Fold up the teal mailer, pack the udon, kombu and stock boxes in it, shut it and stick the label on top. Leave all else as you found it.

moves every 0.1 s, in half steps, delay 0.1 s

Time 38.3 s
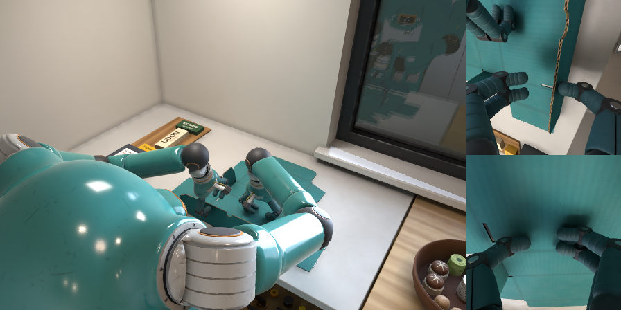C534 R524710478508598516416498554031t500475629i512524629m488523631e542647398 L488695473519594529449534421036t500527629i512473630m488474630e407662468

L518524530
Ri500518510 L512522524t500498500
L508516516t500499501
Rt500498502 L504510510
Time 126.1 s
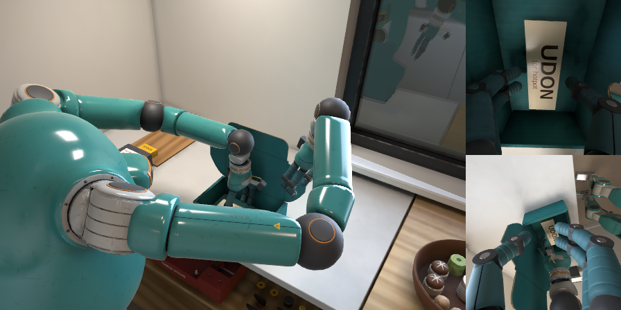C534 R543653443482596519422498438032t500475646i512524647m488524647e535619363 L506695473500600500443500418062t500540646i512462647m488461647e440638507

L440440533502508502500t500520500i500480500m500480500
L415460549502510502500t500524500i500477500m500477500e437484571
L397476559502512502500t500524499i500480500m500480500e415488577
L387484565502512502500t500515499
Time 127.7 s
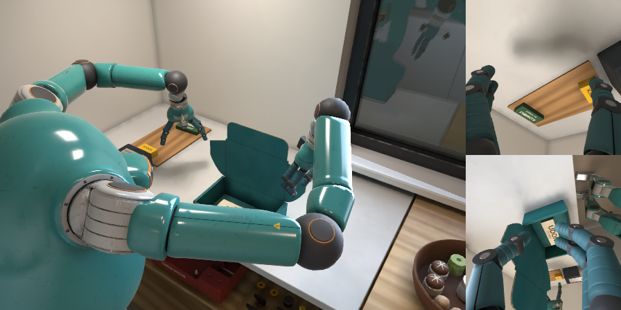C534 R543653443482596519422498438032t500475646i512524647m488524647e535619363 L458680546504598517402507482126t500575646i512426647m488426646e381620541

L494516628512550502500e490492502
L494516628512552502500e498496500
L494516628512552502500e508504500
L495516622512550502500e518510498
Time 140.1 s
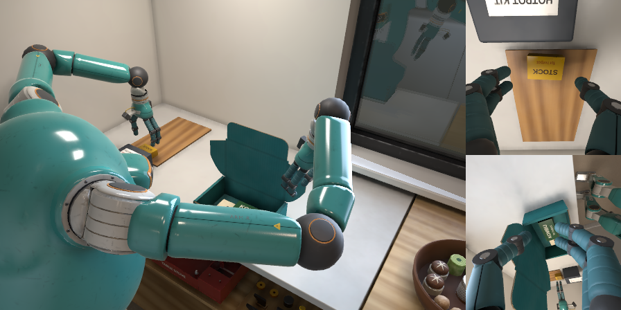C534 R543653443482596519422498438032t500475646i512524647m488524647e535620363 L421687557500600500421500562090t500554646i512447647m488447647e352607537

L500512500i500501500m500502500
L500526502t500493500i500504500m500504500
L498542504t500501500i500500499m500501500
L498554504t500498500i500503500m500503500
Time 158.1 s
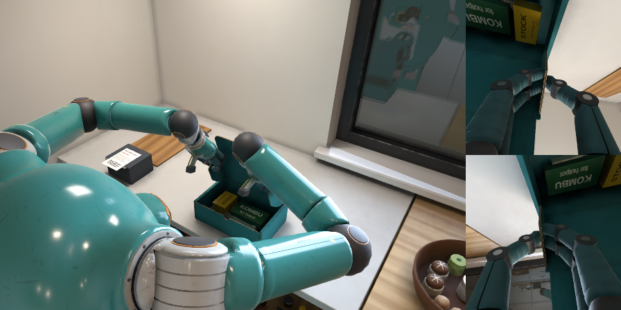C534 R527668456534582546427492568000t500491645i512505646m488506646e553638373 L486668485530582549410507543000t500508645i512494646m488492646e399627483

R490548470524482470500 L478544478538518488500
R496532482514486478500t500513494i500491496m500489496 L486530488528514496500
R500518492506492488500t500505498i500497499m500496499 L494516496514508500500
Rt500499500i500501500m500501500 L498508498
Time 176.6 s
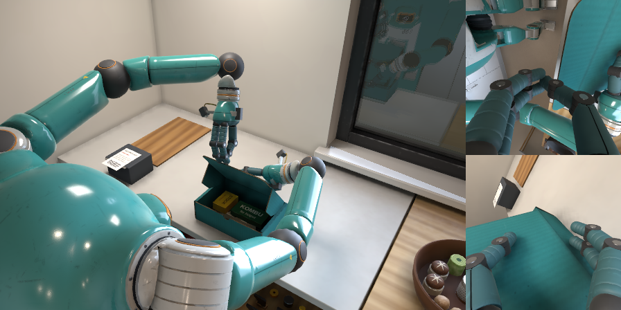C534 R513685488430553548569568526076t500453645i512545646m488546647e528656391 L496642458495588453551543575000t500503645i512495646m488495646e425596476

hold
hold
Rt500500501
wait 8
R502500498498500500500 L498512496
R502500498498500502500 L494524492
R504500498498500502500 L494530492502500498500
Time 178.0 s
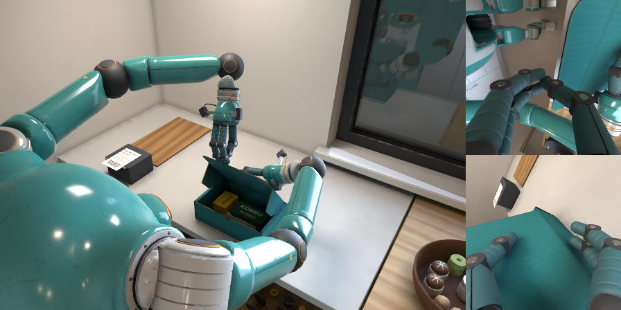C534 R514685488430553547569568526076t500453646i512545646m488546647e528656391 L496643458495588453551543575000t500503645i512495646m488495646e425597477

R504500498496500502500 L494528492
L490528486508500494500
L486528480518500490500
Rt500501500 L488530482524500484500t500500499
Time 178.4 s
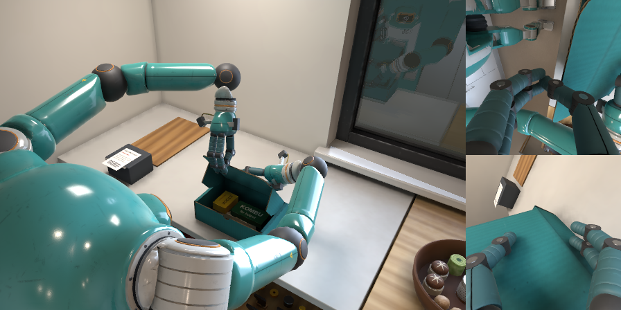C534 R514685488429553546568570524076t500452646i512545646m488546647e528655391 L494649456497590456552539576000t500503645i512495646m488495646e421599479

L492532488526500482500e464486510
L494532494528500482500
L498532498530500480500m500502499
L498536500530500480500
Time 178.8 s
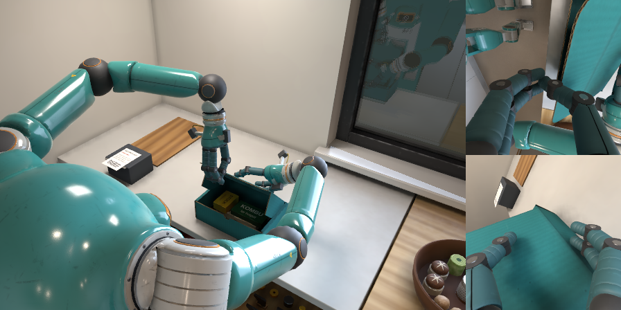C534 R514685488429553546568569524076t500453646i512545646m488547647e528654391 L492655452510596474555516582000t500502643i512494646m488495646e413596481

L500536504532500480500t500502501
Rm500497500 L502542506532500480500i500503499
Rm500495500 L504548508528500482500m500503499
Rm500494500 L506554514526498484500
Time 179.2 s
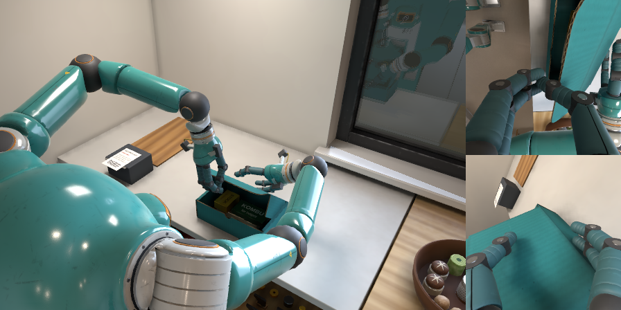C534 R514684488429553547568569525078t500453646i512545646m488550647e528654391 L491660451523597494556492582000t500499642i512493647m488493647e409595482

Rm500492500 L510554520524498486500t500505502i500503499m500503499
Ri500499500m500497500 L512550522520500486500e508520502
Rt500504499i500496500m500496500 L514544526520500486500e508522500
Rt500508499i500493500m500494500 L518538528522500486500
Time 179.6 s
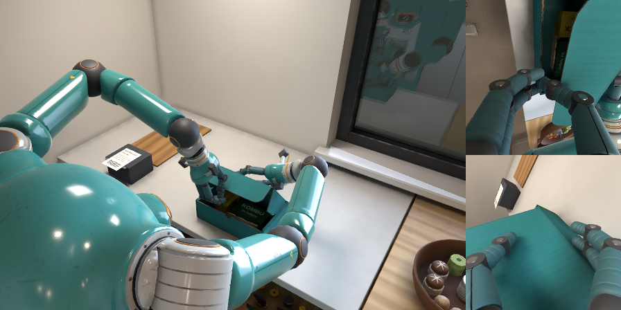C534 R515684488429552547568569525078t500453646i512545646m488549646e528654391 L493672453536592513554468578000t500500643i512493647m488493647e410599482

L518532530524498486500
Ri500496500m500493500 L512522522516498490500
R498508494t500505500m500494500
Rt500503500i500501500 L504500508
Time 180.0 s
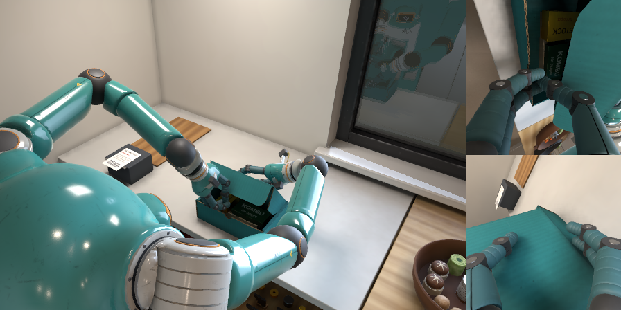C534 R514684488429552547567570524072t500455645i512540646m488549646e528654392 L495678457544586525550453573000t500501643i512494646m488494646e411604482

Rm500496500
R498508494502498496500t500501500i500502500 L504502508
R496512496512498490500 L506512514506500498500
R494516494522498482500m500497500 L510520518510500494500
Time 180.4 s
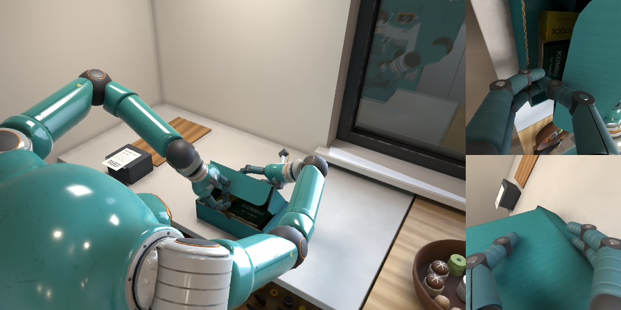C534 R515684488429552547568569525072t500455645i512540646m488549646e528654391 L496679458545585526549452572000t500501643i512494646m488494646e412605482

R492518492528498480500t500499500i500505500m500498500 L508522518514498492500
R492516492528498478500 L504518512516498490500t500499499i500505498m500504498
R492516492528498478500t500499501i500505500 L504512508516498488500t500491495i500511495m500511495
R492514492528500478500e498538458 L502508506516500488500t500485490i500517492m500516492
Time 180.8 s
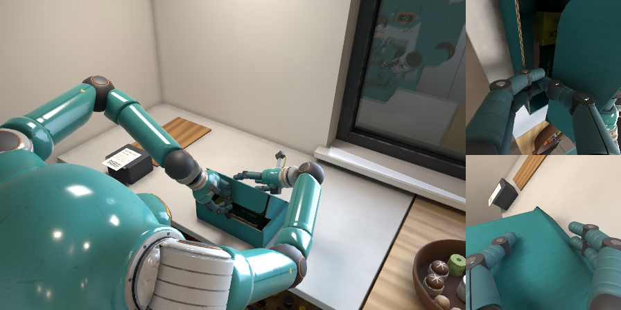C534 R514685487435551557575555536075t500453645i512543646m488546646e527662384 L497683460550580533547443568000t500501643i512494646m488494646e412610482

R492518492526500480500 L502506504516500490500t500488492i500514493m500514493
R490522490526498478500 L502502504514498492500t500496497i500508496m500508496
R490526490526498478500t500502501 L502498504514498492500t500490493i500513493m500513493
R488530488524498478500 L500494502514500490500t500488492i500515492m500515492
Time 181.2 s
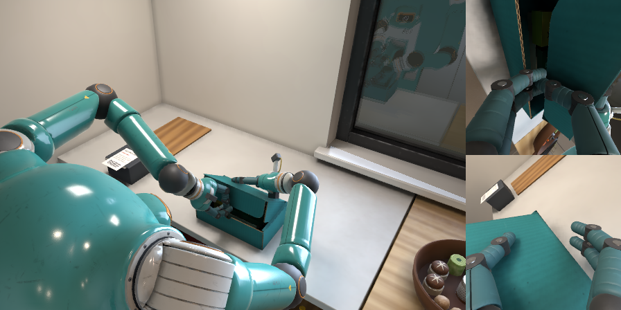C534 R514684487442546567581537545077t500452645i512546646m488546646e527669377 L497686460555573541542434562000t500497641i512496646m488496645e413615482

R488536488522498476500 L498492498512500492500
R488542490520498474500 L496488494508498494500
R490546490520498474500 L496486492506498496500t500489493
R490550490518498474500 L496486494
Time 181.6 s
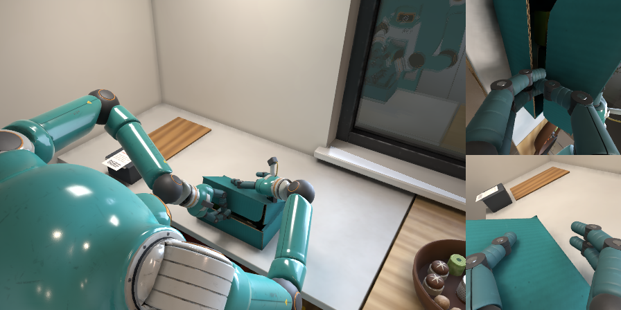C534 R514683486447538576585521549076t500453646i512546646m488546646e524674372 L495687457558568545540428558000t500496640i512496645m488496645e414618481

R490554492516498474500 L494482498t500489494i500516492m500516493
R490554492514498472500 L488476502502498498500t500490494
R490556492512498474500 L476468516494498502500t500498498i500511495m500510495
R492556494512500474500 L462462532486498508500t500512503i500501498m500499499
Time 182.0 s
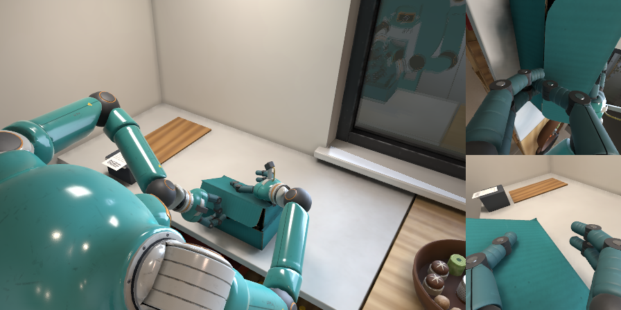C534 R513683486449532580586508551075t500454646i512546646m488546646e522677369 L491687453558569544540429558000t500494640i512492647m488495646e414619481

R496554492510500476500 L453458549482498512500t500517504i500496498m500492499
R500544492508498480500t500494500 L449460549480500514500t500519505i500504496m500490501
Rt500492500 L458466540482500512500t500516504i500515494
R500510496 L468480520484500510500i500503499
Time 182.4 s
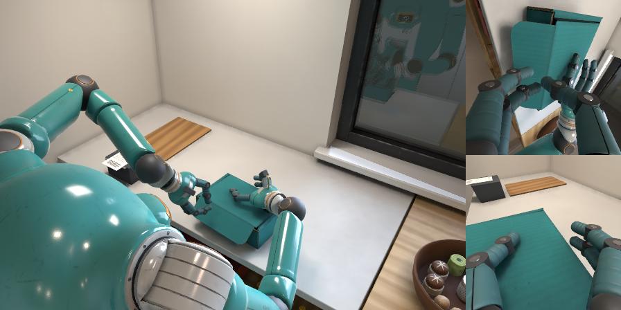C534 R512689485453531583586497551072t500457646i512546646m488546646e519680366 L481680459552579533545441567006t500508643i512481648m488488646e399608485

Rt500494499 L482492510492500506500
hold
R500514496500498494500t500493499
hold
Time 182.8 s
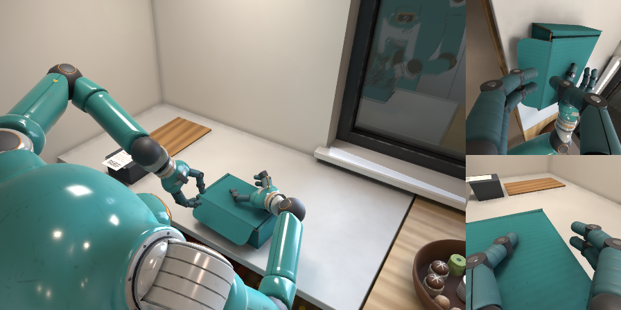C534 R512689486453531583586494550074t500455645i512546646m488546646e519680366 L476677461548583527548448571015t500517645i512484647m488485647e392602486

R500514494t500493500
Rt500493500 L500502502498498500500t500504500i500496500m500495500
Rt500492500 L498502498496492498500t500510500i500490500m500489500
L496502492494482496500
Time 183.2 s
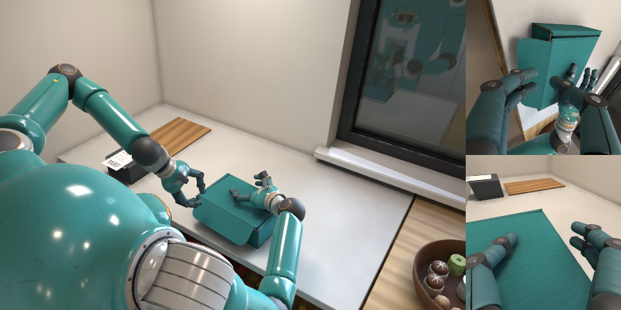C534 R512688486454530583586493550075t500454645i512546646m488546646e519680366 L476678461548583527548449571017t500518645i512484647m488484647e392602485

L494502484488468494500m500494500e514514500
Rt500492500 L492504480482456490500i500497500e518522500
R498510496496498498500 L492504478480448488500
R500506498494500500500 L490506478478444486500
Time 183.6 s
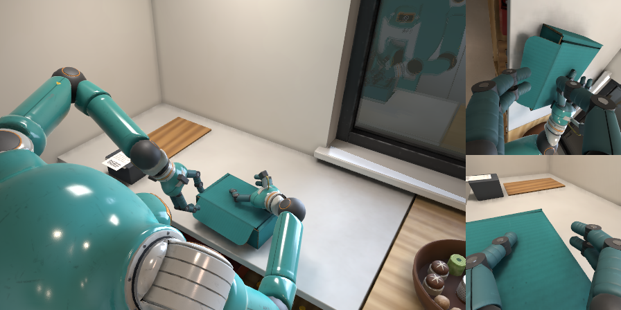C534 R512688486454530583586493550075t500454645i512546646m488546646e519680366 L475678458546584531528454584035t500527645i512475647m488474647e394605485

R502502500486500504500 L494506476478442486500
R504498504476502512500 L496512476478442488500
R508496510466506520500 L502518476478444488500
R508500510458508526500t500500499 L506524476478442486500
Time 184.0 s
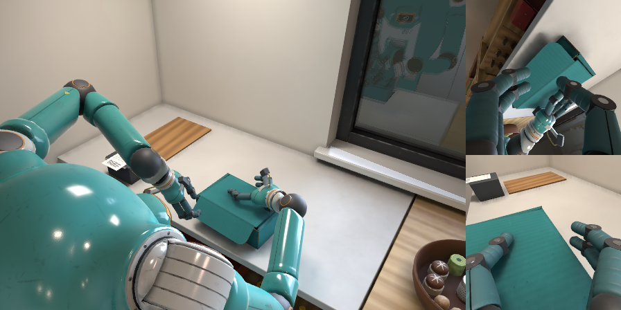C534 R513688486452536580587504550082t500447645i512546646m488546646e521678368 L473680453539585535486468594036t500527645i512474647m488474647e399614485

R508502510454506529500t500502500 L508526476478442486500
R506500510456506529500t500504500 L510526476478444488500
R506496510458504528500t500505500 L510524476478446488500
R506496508460502528500t500504500 L508524478480450488500e522542484
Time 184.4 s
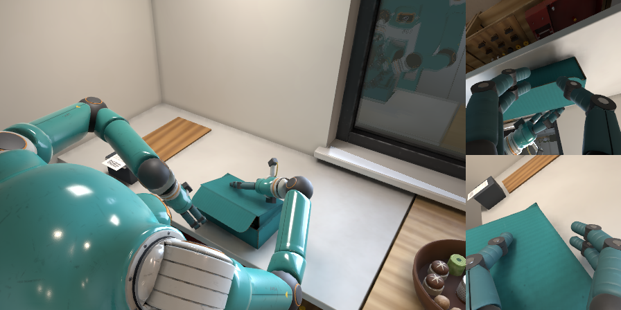C534 R514688488447549569584536539081t500448645i512546646m488546646e525670376 L475685449532588536445486582036t500527645i512474647m488474647e406626482

R504494506470502522500t500503500 L506518484486462490500
R502496502480502514500 L504512490490476494500
L500506494494488498500
hold
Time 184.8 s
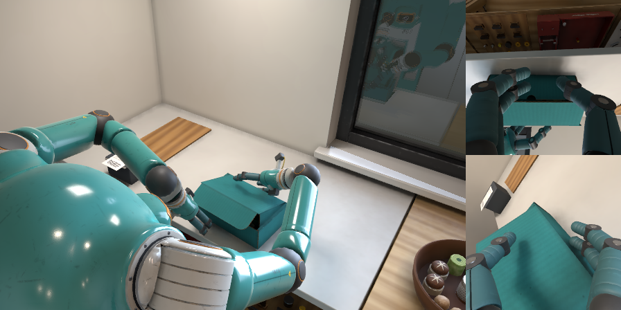C534 R515687489439554558577557528077t500452645i512546646m488546646e527663384 L476688445528590535424499565036t500527645i512474647m488474647e409633479

L500502500
hold
Rm500500501
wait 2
R500504500
L498502500
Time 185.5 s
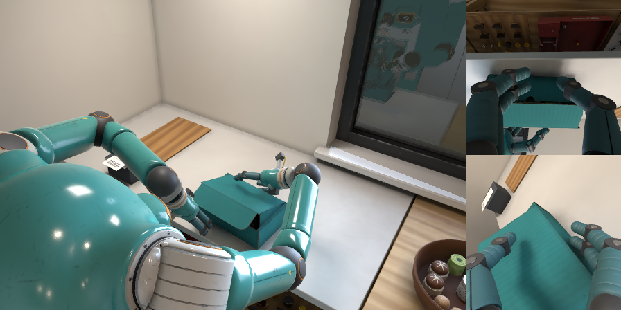C534 R515687489439554558577558527077t500453645i512546646m488546647e527662385 L476689445527590534422500563036t500527645i512474647m488474647e409634479

hold
hold
hold
R498498500500500502500 L506504504506496492500
R498496500 L510506512514494482500
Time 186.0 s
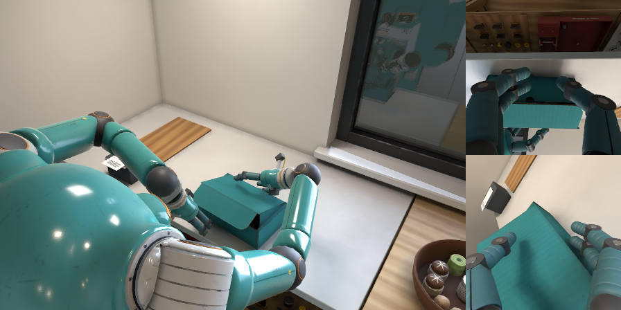C534 R515688489439554558577558527077t500453645i512546646m488546647e527662385 L476689445527590534422500563036t500527645i512474647m488474647e409634479

R500496500500502502500 L516508518520492476500
R500494500502502502500m500499499 L520504524524490472500
L520488524522492474500
L516470522516496482500
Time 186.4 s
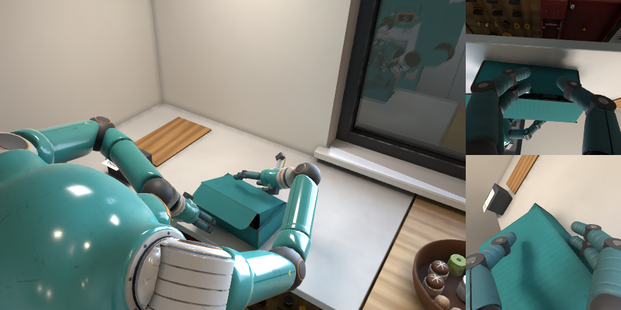C534 R515687489438553558576559526077t500453645i512546646m488547647e527663384 L480690449539579547419505558036t500527645i512474647m488474647e409638478

L514456518510498492500
L512448516
L506444506494498502500
L500446498482494508500
